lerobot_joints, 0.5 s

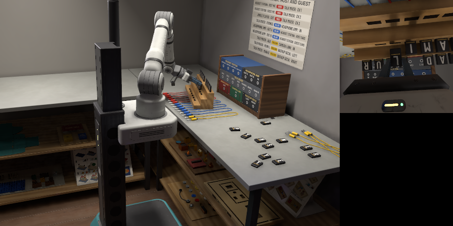R joints -58 46 105 92 -58 -33, 526 391 128, 84 -26 -47, 29 96 1, 31. Torso joints 519. Base. Camera -491 -1542 796, 36 85 -38, 92 -38 3
{"j1.pos": -58.2, "j2.pos": 46.1, "j3.pos": 104.7, "j4.pos": 92.3, "j5.pos": -58.4, "j6.pos": -33.3, "grip.pos": 28, "t1.pos": 518.8, "forward.pos": 0.0, "left.pos": 0.0, "turn_left.pos": 0.0}

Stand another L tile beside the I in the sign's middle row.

{"j1.pos": -58.2, "j2.pos": 49.3, "j3.pos": 103.7, "j4.pos": 91.1, "j5.pos": -58.4, "j6.pos": -31.0, "grip.pos": 20, "t1.pos": 518.7, "forward.pos": 0.1, "left.pos": 0.0, "turn_left.pos": 0.0}
